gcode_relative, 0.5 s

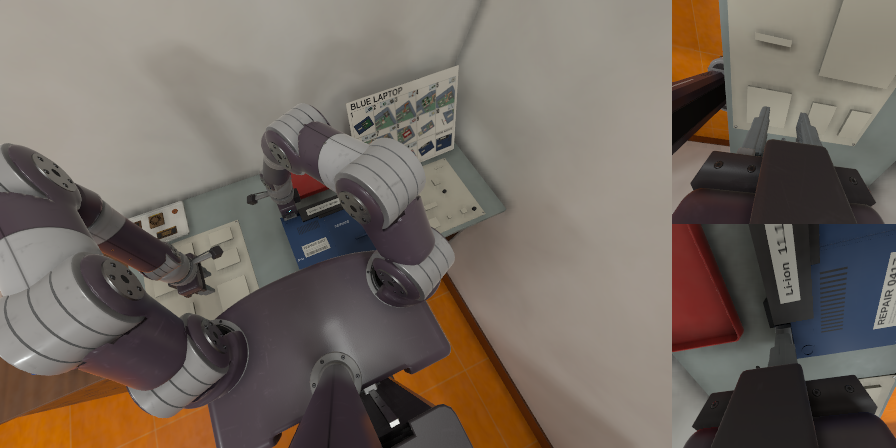R 415 -38 63, 0 0 -100, -100 0 0, 0. L 281 251 103, 0 0 -100, 100 0 0, 40. Base. Camera -9 -24 864, 37 -16 -91, -40 -92 0

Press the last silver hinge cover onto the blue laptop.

T1 G91 G1 X1.4 Y0.4 Z15.9 A-0.2 B-0.1 C-0.1 S0.0
T2 G91 G1 X1.3 Y0.2 Z-0.6 A0.0 B-0.2 C0.0 S40.0
